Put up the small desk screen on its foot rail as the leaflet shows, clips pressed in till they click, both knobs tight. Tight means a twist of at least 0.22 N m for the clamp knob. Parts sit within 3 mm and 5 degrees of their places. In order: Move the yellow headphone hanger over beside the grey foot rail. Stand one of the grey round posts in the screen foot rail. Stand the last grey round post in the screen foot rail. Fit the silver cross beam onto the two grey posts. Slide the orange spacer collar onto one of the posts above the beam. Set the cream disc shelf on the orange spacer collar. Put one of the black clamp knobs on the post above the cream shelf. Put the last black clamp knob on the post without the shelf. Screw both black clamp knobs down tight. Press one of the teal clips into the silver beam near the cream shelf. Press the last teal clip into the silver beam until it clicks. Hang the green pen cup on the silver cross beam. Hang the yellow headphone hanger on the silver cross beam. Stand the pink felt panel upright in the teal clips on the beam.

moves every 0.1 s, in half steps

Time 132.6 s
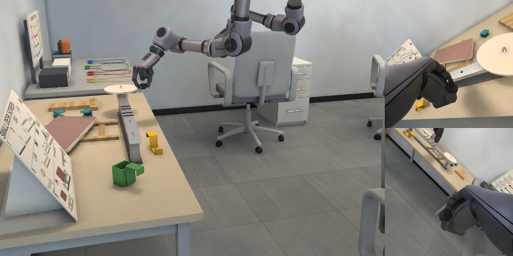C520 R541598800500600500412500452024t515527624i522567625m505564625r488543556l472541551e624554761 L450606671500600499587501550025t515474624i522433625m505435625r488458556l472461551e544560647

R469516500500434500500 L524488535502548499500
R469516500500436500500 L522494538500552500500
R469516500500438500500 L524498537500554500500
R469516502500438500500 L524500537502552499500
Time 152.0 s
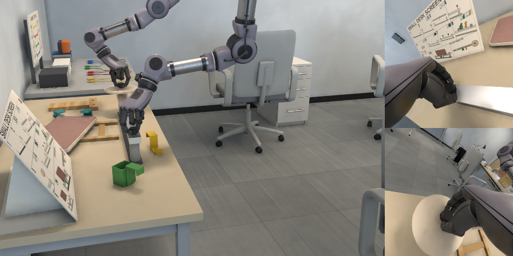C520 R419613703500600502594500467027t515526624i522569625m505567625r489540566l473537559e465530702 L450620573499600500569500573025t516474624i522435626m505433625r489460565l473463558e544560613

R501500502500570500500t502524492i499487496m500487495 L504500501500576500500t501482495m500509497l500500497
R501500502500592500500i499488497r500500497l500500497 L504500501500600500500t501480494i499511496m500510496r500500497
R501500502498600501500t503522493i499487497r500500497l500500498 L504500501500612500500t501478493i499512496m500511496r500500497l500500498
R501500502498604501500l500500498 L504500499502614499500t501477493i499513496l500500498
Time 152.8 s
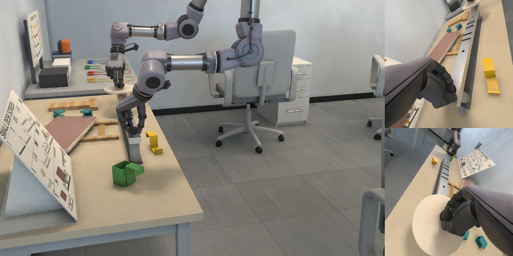C520 R419613703502600501483501401024t514527624i522567625m505565624r488541558l473538553e495553724 L452620573501600500575499434024t515473624i522436625m505433625r489460559l473462553e545559582

R501500502498604501500 L503500495502616499500
R501500502499602502500r500501498l500501499 L501500496502612499500
R501500502501602502500 L498500494502612499500t503477492i499512496r500499499l500499499
R501500502501604502500 L498500494501614498500
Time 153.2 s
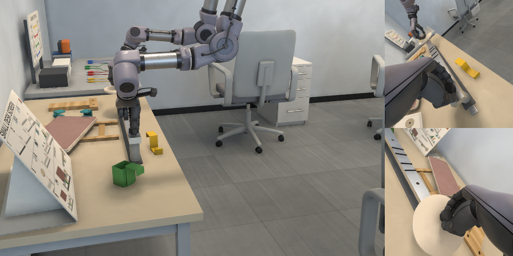C520 R419613703502600499427501432024t514527624i522567625m505565625r488542556l472539552e514559722 L452620572500600500512500401024t515473624i522436625m505433625r488458557l473461552e524554577

R501500502502604501500t504523492r500501499l500501499 L497500497499614498500
R501500502502602501500 L497500497499612498500
R501500502502602501500 L498498499499612498500
R500500500502600501500 L496498499498610499500
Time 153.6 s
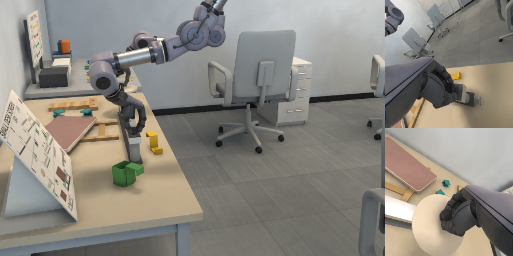C520 R420613704501600497400501509024t515527624i522567625m505565624r488543555l472540551e524561706 L452620571500600500429500429023t515473624i522436625m505433625r488458556l472461551e501545585

R500500500502582501500 L496498501498592499500
R500498500502560501500 L496498501497570497500
R500498500502534499500 L499498502498538499500
R498498501502512499500 L499498502498514499500
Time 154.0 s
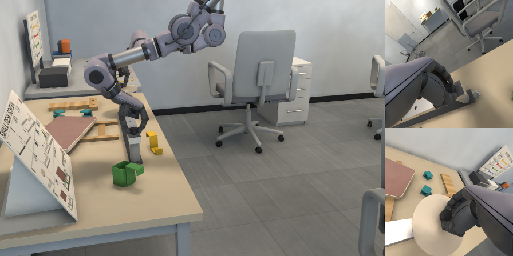C520 R420613703499600498410500544024t515527624i522567625m505565625r488543555l472540551e523560697 L451620571500600499407500463024t516473624i522436625m505433625r488458556l472461551e494541592

hold
hold
Rt503518495i499491497m500493497 Lt501483495i499509497m500508497r500499499l500499500
R499500502500498500500t501506499i500497499m500497499 L499500502500498500500t500494499i500503499m500503499r500499500
R499500502500496500500t500499500i500501500m500501500 L499500502500496500500t500501500i500499500m500499500r500501500l500501500
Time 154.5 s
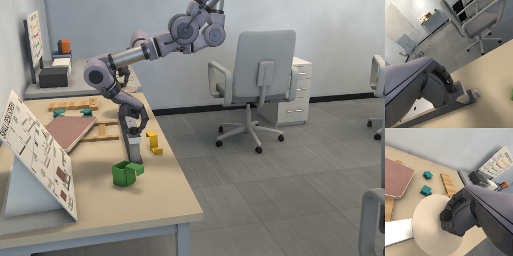C520 R420613703499600498410500544024t515527624i522567625m505565625r488543555l472540551e523559696 L451620571501600499406500465024t516474624i522436625m505433625r488457556l472460551e493541592

R498500501500492500500 L500500500500490500500r500501501l500501500
R500500500500468500500i500501500m500501500 L501500502501464502500i500499500m500499500
R501500502500438500500t500500499i500501500m500501500 L502500501501432502500t500500499m500499500
R501500502500414500500t500498500i500503500m500503500 L502500501500404500500t500502500i500498500m500497500
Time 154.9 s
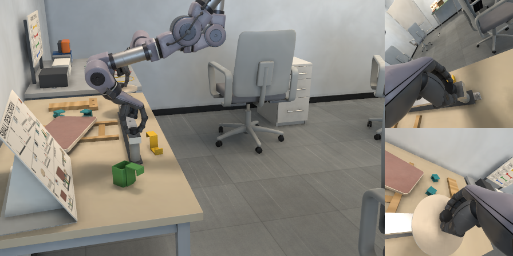C520 R420613704500600498402500521029t515524624i522569625m505566625r488543555l472540551e524560701 L452620571500600498419499441028t515476624i522434625m505431625r488458557l472461551e496543589

R498500501500398500500t500494500i501507500m500509500r500499503l500499502 L502500501502388499500t500506500i501491500m500494500r500501502l500501502
R498500501500390500500t500493500i501507500m500509500r500499505l501498505 L502500501502378501500t500508501i501489500m500494500r500501505l500501504
R500498500499388498500t500495500i500504500m500506500r500499505l501498506 L503500503502378501500t500505500i501493500r500502506l500501505
R500498500498388499500t500499500r500499506l500499505 L501500504502378501500t500501500i500498500m500499500r500501506l500501505
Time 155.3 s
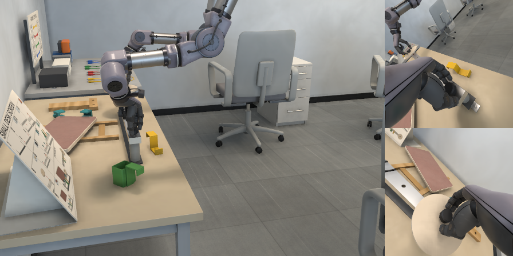C520 R419613704501600500410501457043t515518624i523576625m505575625r488542559l473538554e519560717 L452620572501600499480499402042t515482624i523424625m505425625r489459560l473462554e516552579

R498498501498388499500i500499500r500499505l500500503 L499500504502376501500i500501500l500501504
R498498501498388499500r500499504l500500502 L499500504501374502500r500500503l500500503
R500500500498390499500 L499500502501378502500
R500498500498388499500 L497500503501376504500
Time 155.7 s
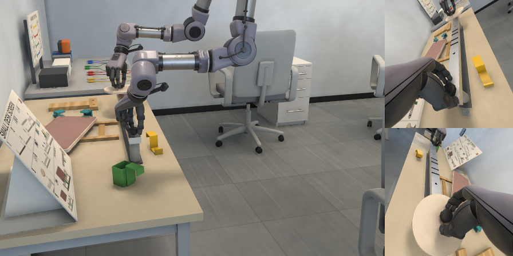C520 R419613703501600501479501402043t515518624i523576625m505576625r489540565l473538559e500554725 L452620573503600500571498430042t515482624i523424625m505425625r489460566l473462559e541558579

R500498500499388498500r500500501 L496500501499378504500
R499498498501388498500 L496500501499378502500
R499498498501390498500 L496498499497378503500
R501498496501390498500 L496498499496380501500
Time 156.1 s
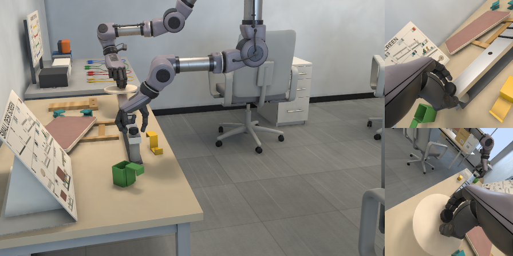C520 R419613703500600500556501417043t515518624i523575625m505576625r489540566l473538559e478543715 L451620573501600502599499513042t515482624i523424625m505425625r489460566l473462559e551561599

R504498499501398498500 L494498502496390501500
R503498497501408498500 L496500499496398501500
R501496498503418497500 L496500499496410501500
R501496498503444497500 L498498499496440501500
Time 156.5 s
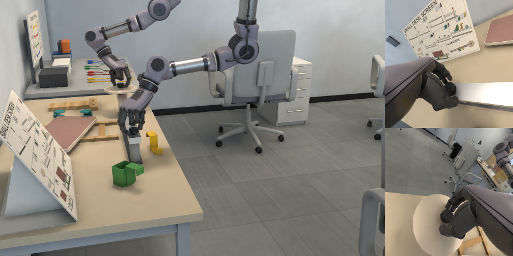C520 R419613703500600500595500470043t515518624i523575625m505576625r489540566l473538559e465530702 L451620573499600502565499576042t515482624i523424625m505425625r489460566l473462559e545560613

L498498499
hold
L501502502499500498500
hold
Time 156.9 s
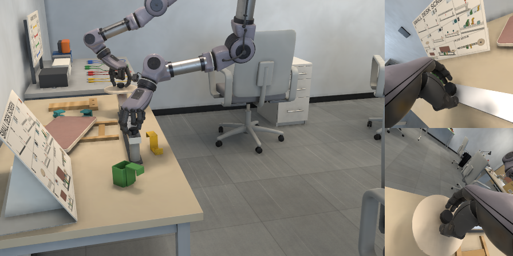C520 R419613703501600501598500480043t515518624i523575625m505576625r489540566l473538559e463527700 L450620573499600501557500582042t515482624i523424625m505425625r489460566l473462559e543560614

R500500500
hold
Li500501500m500501500
Rt500504500i500496500m500496500 Lt500496500i500504500m500504500
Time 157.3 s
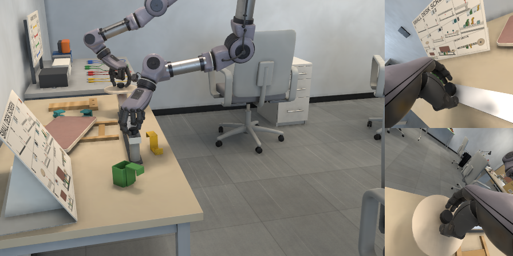C520 R419613703501600501598500480043t515518624i523575625m505576625r489540566l473538559e463527700 L450620573499600500557500582042t515482624i523424625m505425625r489460566l473462559e542560614

Li500505500m500505500
R500500500501502502500i500495500m500496500 L500500500500502500500t500496500i500505500m500505500
Rt500503500i500496500m500496500 Lt500497500i500505500m500505500
R502502499500502500500i500496500m500496500 L502500499500504500500t499497500i500505500m500499500
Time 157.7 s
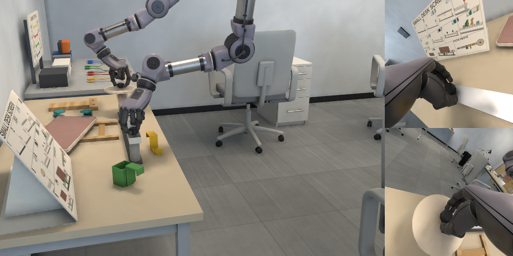C520 R420613703500600502598500479034t515522624i523570625m505571625r489540566l473538559e464529700 L450620573499600500557500582032t516478624i522431625m505430625r489460566l473462559e542560614

Rt500503500i500495500m500496500 Lt499497500i500505500m500499500
R498498501500504500500t500503500i500501500m500496500 L500500500500504500500t500497500i500505500
R500500500500506500500i500501500m500496501 L500500500500506500500i500502500m500502500
R498500501500520500500t500501500i500497499m500499500 L502500499500522500500t501490498i500505498m500506498r500500498l500500498
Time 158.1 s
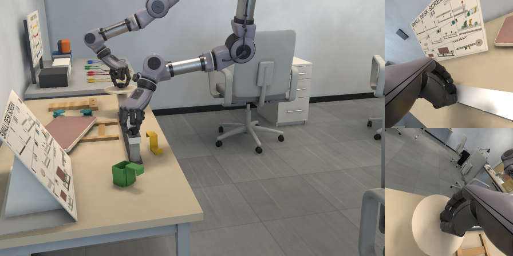C520 R419613703500600501597500476029t515524624i523570625m505567626r489540566l473538559e464529701 L450620572499600500560500580030t515476624i522434626m505430625r489460566l473462559e543560614

R499500502500540500500t501510498i499492499m500495498r500500498l500500499 L502500501500542500500t501481495i499509497m500510497r500500497
R501500502500566500500t501517495i499488497m500492496r500500497l500500497 L502502501500572500500t502477493i499512496m500511496r500500497l500500497
R501500502500588500500t502519494i499488497m500491496 L504500501500596500500t501478493m500511496r500500497
R499500502500600500500t503521494i499487497m500490496r500500497l500500498 L506500498500612500500r500500497l500500498
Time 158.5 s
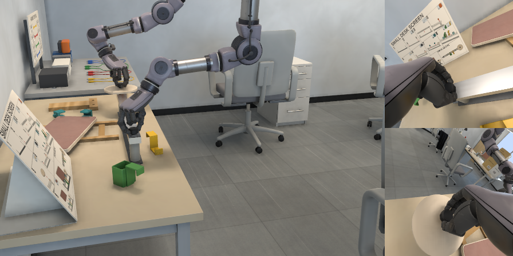C520 R419613703501600502583501444025t514527623i522568625m505566625r489540564l473538557e471537709 L450620573500600501586500552024t517473624i522436625m505432625r489460563l473462557e549561607

R499500502498600501500t504521493i499487496r500500497l500500498 L504500499500612500500m500511496r500500497l500500498
R499500502498602501500l500500498 L503500497502614499500t499480493r500500497l500500498
R501500502499606502500r500500497l500500498 L503500497502616499500
R501500502499604502500 L503498497502614501500r500499497l500499498
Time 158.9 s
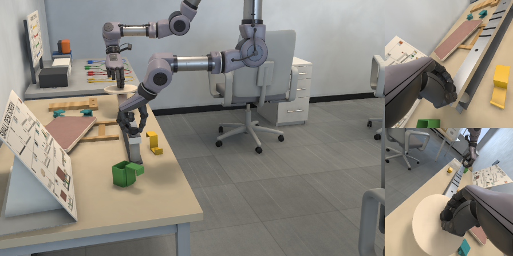C520 R419613703502600501524501403024t514528623i522568625m505566625r489540561l473538555e489550721 L452620573501600500596499473023t517472624i522436625m505432624r489460559l473462554e548560587

R501500502498604501500r500501497l500501498 L501498496502614501500
R501500502498604501500 L500498494502614499500
R501500502501602502500 L498498494502614499500t500479493r500499499l500499498
R501500502501604502500r500501499l500501499 L497498495501616498500
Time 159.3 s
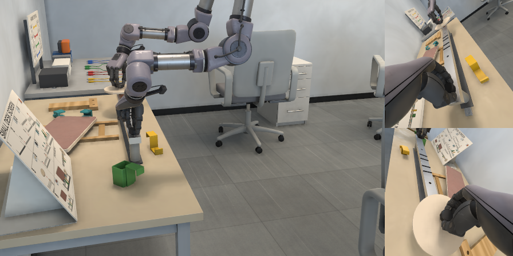C520 R419613703502600500444501417024t515528623i522568625m505566625r488541557l473539552e509557724 L452620572500600500537500407023t516472623i522436625m505432624r488459557l473461552e531556576

R501500502501604502500 L497498497501614498500
R501500502501606502500 L495498497499616498500r500499499l500499499
R501500502502602501500 L495498497500614500500
R501500502502604501500 L496498499499616498500
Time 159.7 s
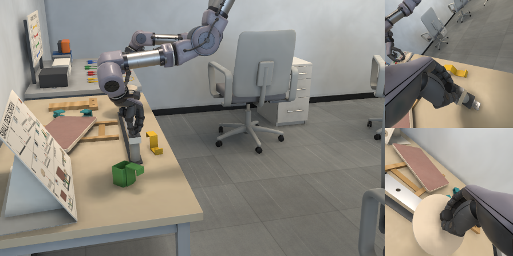C520 R420613704501600498403501478024t515527623i522568625m505565624r488542557l472539552e523561711 L452620571500600500456500410023t516472623i522436625m505432625r488458555l472460550e507548582

R500500500502602501500 L494498502499612498500
R500498500502588501500 L495498503499596498500
R500498500502564501500 L497498503498574499500
R499498502502538501500 L497498505498544499500
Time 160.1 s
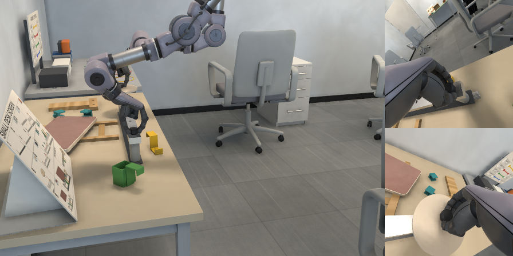C520 R420613703500600498408500538024t515527623i522567625m505565624r488542557l472539552e524560698 L451620570500600500409500458023t516472623i522436625m505432625r488457555l472460550e494541591

R499498502 L499498504499518498500
hold
hold
Rt502513496i499492498m500495498 Lt499487496i500505498m500506498
Rt500502500i500499500m500499500 L499498504500498500500t500498500i500501500m500501500
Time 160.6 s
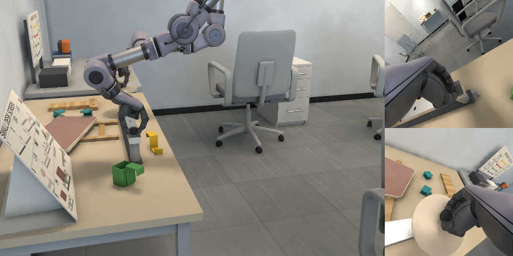C520 R420613703499600499410500544025t515527623i522567625m505565624r488542557l472539552e523559696 L451620570500600499406500465024t516473623i522436625m505432625r488457555l472460550e493541592

R499498502500498500500t500499500i500501500m500501500 L499498504500496500500t500501500i500499500m500499500
R499500502499490498500 L499498504500490500500
R501500502499466498500i500501500m500501500 L501500504500464500500i500499500m500499500
R501500502500438500500t500500499i500501500m500501500 L501500504500432500500t500500499i500499500m500499500
